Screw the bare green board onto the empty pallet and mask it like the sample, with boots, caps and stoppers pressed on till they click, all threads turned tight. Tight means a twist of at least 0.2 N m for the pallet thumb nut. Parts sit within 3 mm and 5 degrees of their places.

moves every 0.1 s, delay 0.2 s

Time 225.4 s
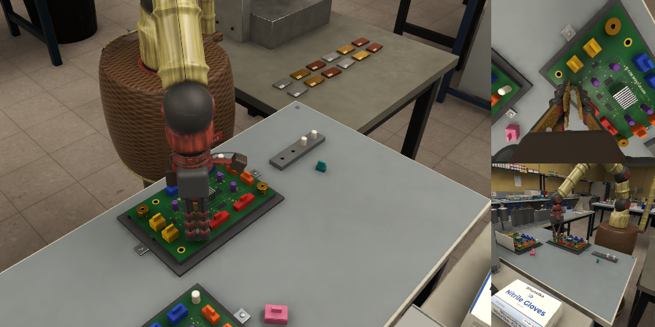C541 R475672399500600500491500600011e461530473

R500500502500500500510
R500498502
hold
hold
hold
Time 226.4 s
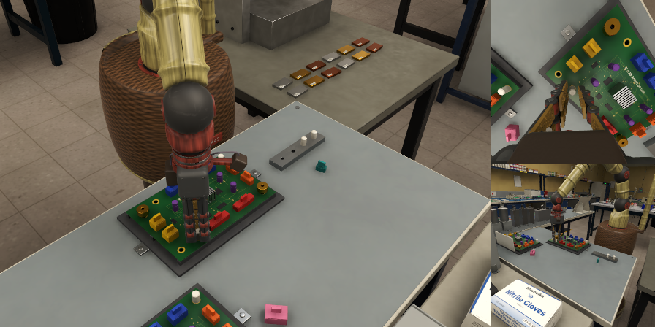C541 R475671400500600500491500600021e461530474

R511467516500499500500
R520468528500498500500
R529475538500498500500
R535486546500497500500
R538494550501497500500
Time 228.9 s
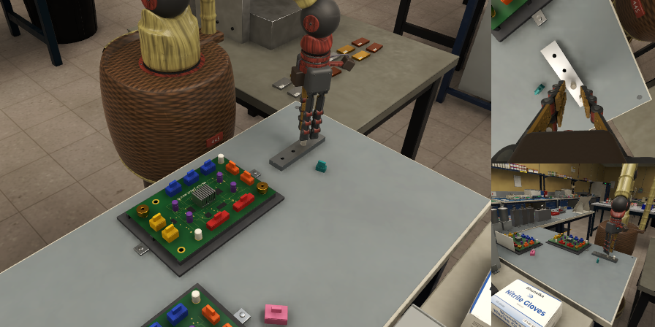C541 R536667478500600500474500597030e483516515

R498499500
R497499499
hold
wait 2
R498505500
R498511501500500500477
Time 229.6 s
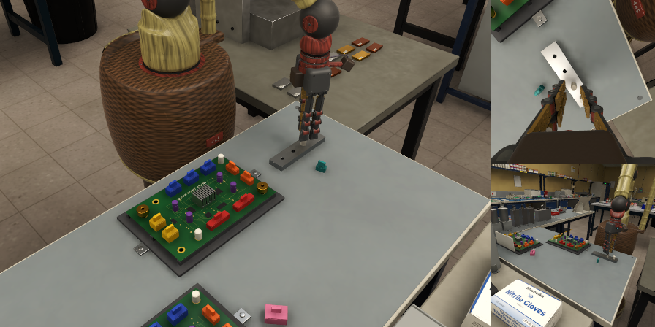C541 R536668478500600500474500597030e483516515

R498515501
R499513500500500499470
R498507500
hold
hold
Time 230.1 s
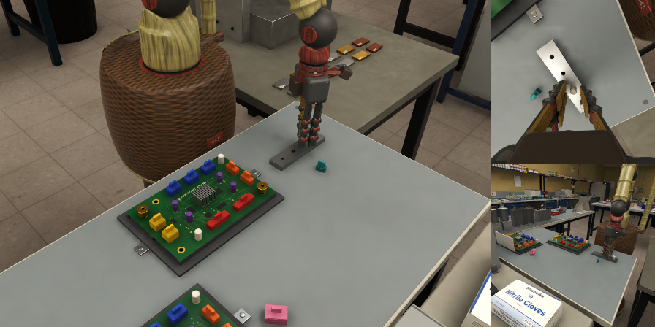C541 R536674478500600500474500597025e486519513

hold
hold
hold
hold
hold
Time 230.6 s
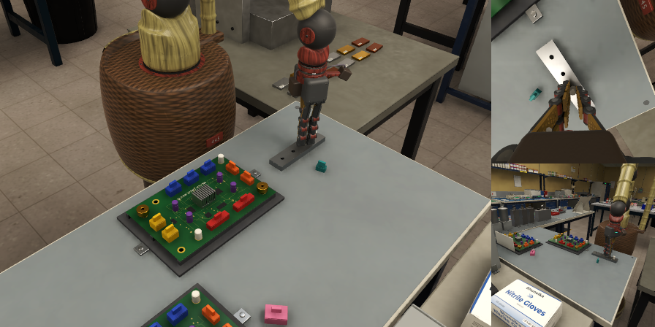C541 R536674478500600500474500597012e486519513

R499493500
R499487500
R499482500
R497480499
R490474495500498501500
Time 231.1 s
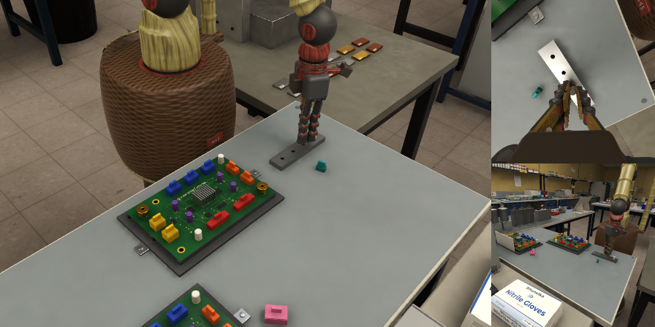C541 R536671478501600500474500597011e485518514

R482469489500497501500
R469471481500495500500
R457478474500493500500
R449488469500491500500
R446495467500490501500
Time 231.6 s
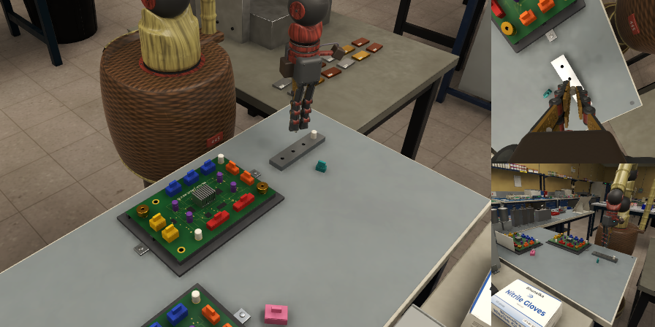C541 R527658472501600500469500595011e475512518

R445499466500490501500
R444499465499490501500
R444499465499490501500
R443499466499490502500
R444500466499490502500
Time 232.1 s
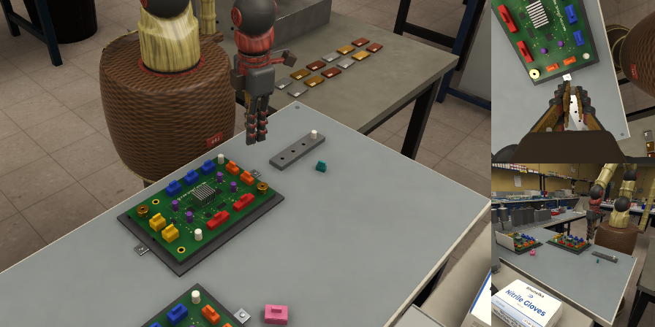C541 R503656457502600501455500589011e463510515

R444500466499490501500
R445500465499490501500
R445500465499490501500
R446503466499490502500
R448509469499491502500
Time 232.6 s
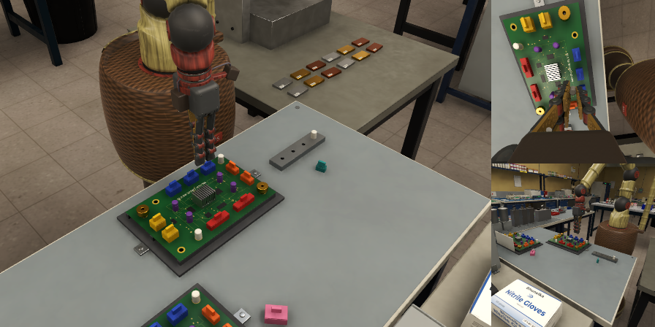C541 R475656439502600501441501580011e456511508

R457517475499493501500
R468523482499495501500
R482522490499497501500
R493517496
R499509500499499501500
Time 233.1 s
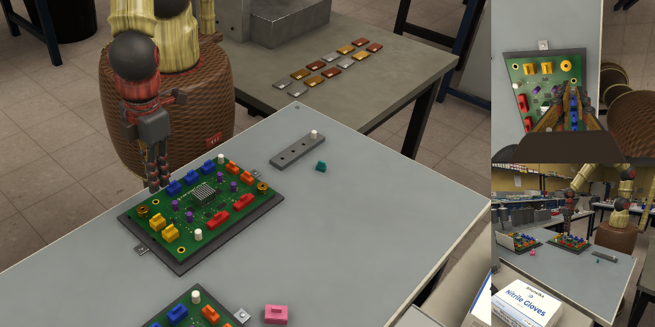C541 R452663425501600501430500572011e449516495

hold
hold
hold
hold
hold
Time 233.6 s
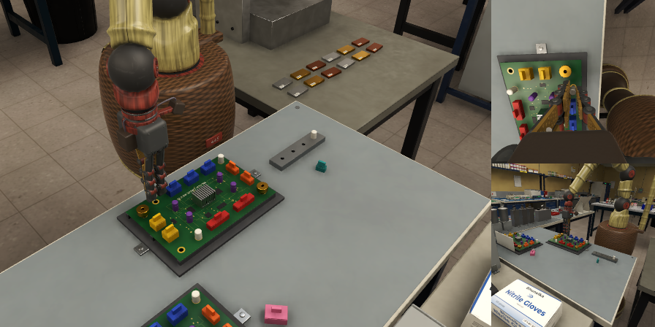C541 R450668423500600500429500570011e448519491

R501498502
R502498503
hold
hold
hold
hold
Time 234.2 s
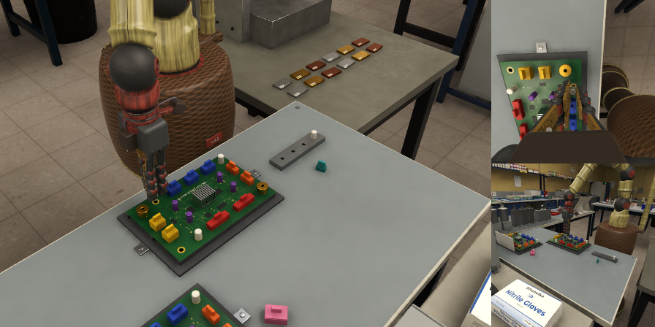C541 R451668424500600500429500570011e449518491

R500500502
R500502502
R500504502
R500504502
R500504502
R500503501
R500503501
